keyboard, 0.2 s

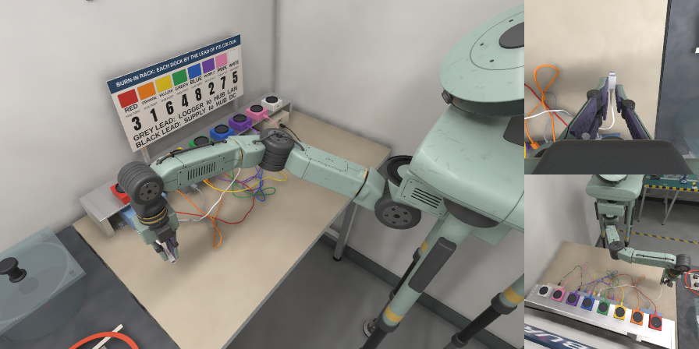R -246 651 425, 0 100 0, -76 0 -65, 11. Base. Camera 1582, 0 67 74, 100 1 0

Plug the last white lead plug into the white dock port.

> d8 r15 w6 e8 x5
